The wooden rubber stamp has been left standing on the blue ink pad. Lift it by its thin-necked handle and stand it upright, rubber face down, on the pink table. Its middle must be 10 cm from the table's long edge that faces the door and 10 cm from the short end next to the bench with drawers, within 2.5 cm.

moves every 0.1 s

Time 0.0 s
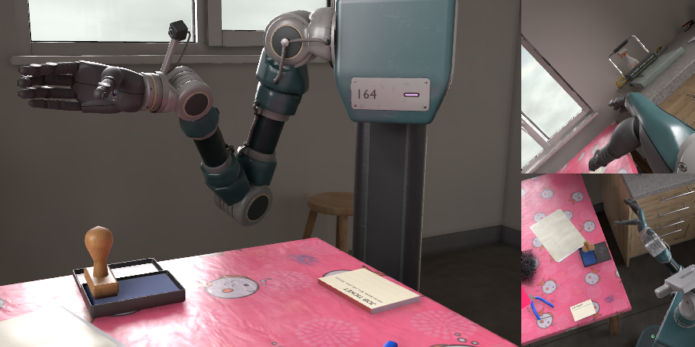C512 R430510454471505404406479527096t515488623i521606624m504606625r487607622l472604602e490574545

R501499500
R506505494t500506501i500494501m500494500r500494500l500496502
R513514485t500511501i500489501m500488500r500488500l500491504
R517519479503498500500t500511501i500488501m500488500r500488500
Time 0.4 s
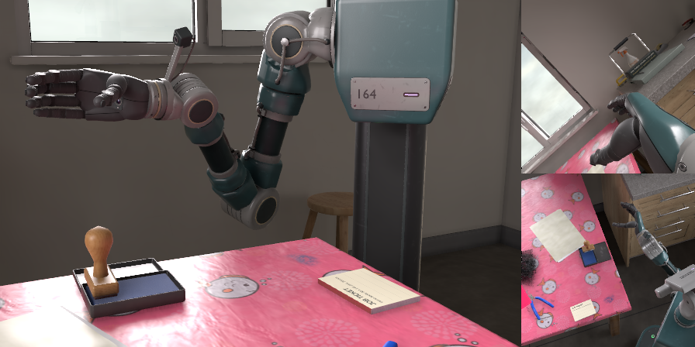C512 R433514450472506404406480527085t515496624i521596626m504597625r488597622l472598605e494576543

R517519478507496499500t500512500i500488500m500488500r500488500
R514516481511493497500t500503500i500499500m500499500r500494500l501495502
R511512485514491496500t500507500i500497500m500499500r500495500l501494503e466489505
R509509487516490496500t500504500i500497500m500496500r500497500l500494503e457485505
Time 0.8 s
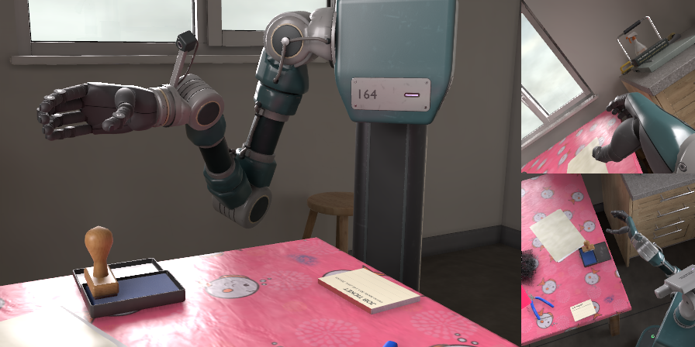C512 R439521442482523404403480513071t515505624i521590626m504592625r488588622l472592608e489575542

R508509487517490496500i500498500m500498500e458483501
R508509487517490496500t500507500i500497500m500497500e462482496
R508509487517490496500t500501500i500501500m500499500e464482493
R508509486517490496500t500504500i500498500m500498500e466481490
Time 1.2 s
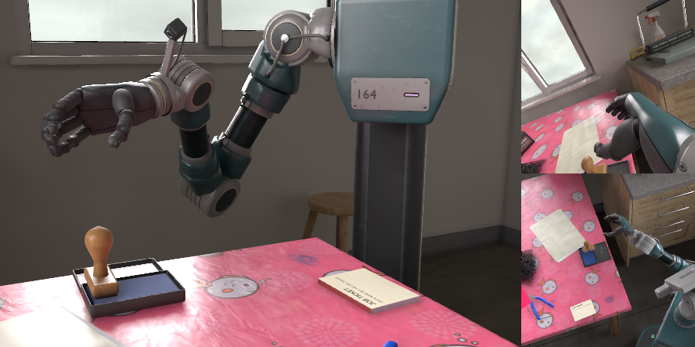C512 R442527436498546411401485495063t515510624i521588626m504588625r488587622l472589609e473568541

R508509486516490496500t500497500i500499500m500498500l500501500e468481487
R507510486516490496500e471481485
R507510486517490496500e474481483
R506509486516491496500e478482482
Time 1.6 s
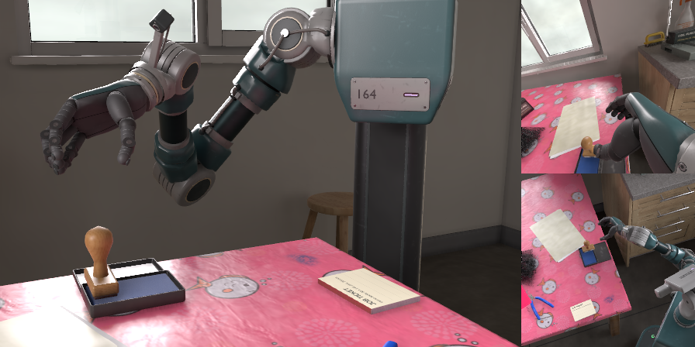C512 R445532431513566426403494478064t515508624i521586626m504587625r488587622l472589609e461560534

R505509488513492497500
R504508490509494498500
R503506493
R503505496
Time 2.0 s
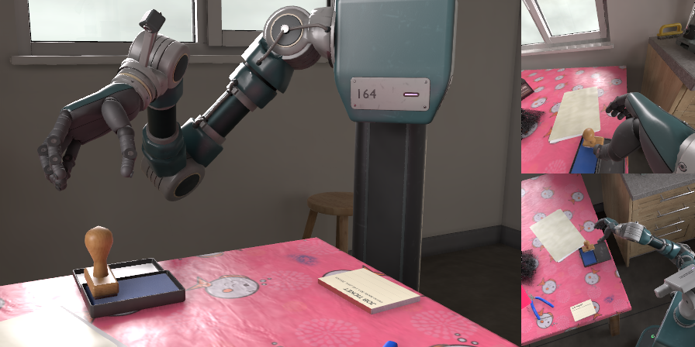C512 R446536427519573435404500472064t515507624i521586626m504587625r488587622l472588609e456556529

R502503498
hold
hold
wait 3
R503498501
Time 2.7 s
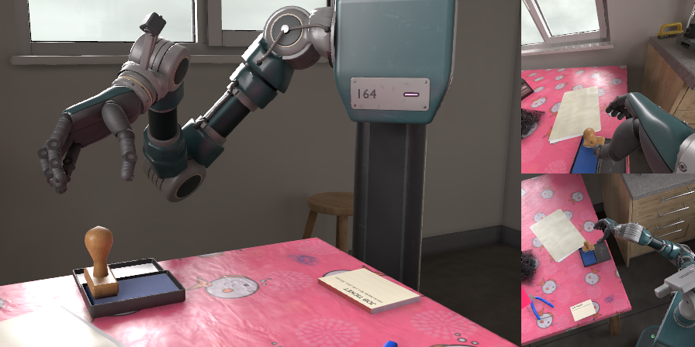C512 R446537427519573434404500472064t515507624i521586626m504587625r488587622l472588609e457556529

hold
hold
hold
R503507494t500503500i500498500m500497500r500497500l500499500
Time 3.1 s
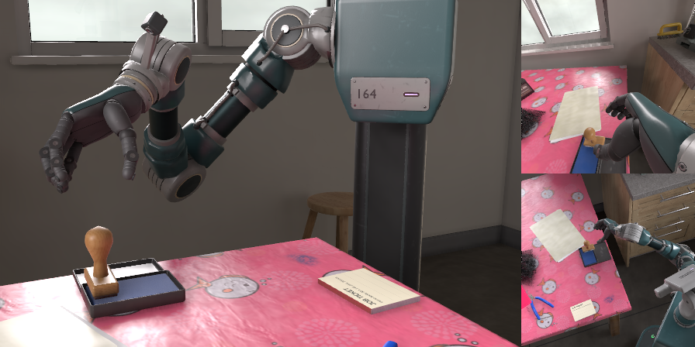C512 R447536427519573434404500472064t515507624i521586626m504586625r488587622l472588610e457556528

R505516487i500499500m500499500r500495500l500495500
R507524481t500508500i500497500m500498500r500495500l500495499
R509527478t500503500i500497500m500496500l500502499
R509525479t500504500i500496500m500495500r500495500l500498498
